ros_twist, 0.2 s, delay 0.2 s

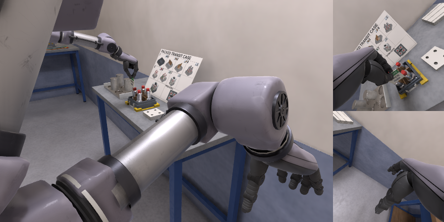R 283 -311 196, 0 0 -100, 100 0 0, 96, tips 15 -12 123, 26 105 124, 5 106 125, -16 106 122, -40 102 103. L 440 628 184, 11 15 -98, -99 6 -11, 0, tips 15 -40 124, 21 -52 125, 5 -52 125, -12 -42 56, -28 -40 51. Base. Camera -48 -494 501, 49 78 -40, 85 -53 -1

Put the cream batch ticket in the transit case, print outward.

right_twist: {linear: {x: 0.000, y: 0.000, z: 0.000}, angular: {x: 0.00, y: 0.00, z: 0.00}}
right_gripper: {position: 0.096}
right_thumb: {thumb_x: 0.000, thumb_y: 0.000, thumb_z: 0.000}
right_index: {index_x: 0.000, index_y: 0.000, index_z: 0.000}
right_middle: {middle_x: 0.000, middle_y: 0.000, middle_z: 0.000}
right_ring: {ring_x: 0.000, ring_y: 0.000, ring_z: 0.000}
right_little: {little_x: 0.000, little_y: 0.000, little_z: 0.000}
left_twist: {linear: {x: -0.003, y: 0.008, z: -0.141}, angular: {x: 0.00, y: 0.00, z: 0.00}}
left_gripper: {position: 0.000}
left_thumb: {thumb_x: 0.000, thumb_y: 0.000, thumb_z: 0.000}
left_index: {index_x: 0.000, index_y: 0.000, index_z: 0.000}
left_middle: {middle_x: 0.000, middle_y: 0.000, middle_z: 0.000}
left_ring: {ring_x: 0.000, ring_y: 0.000, ring_z: 0.000}
left_little: {little_x: 0.000, little_y: 0.000, little_z: 0.000}
cmd_vel: {linear: {x: 0.000, y: 0.000}, angular: {z: 0.00}}
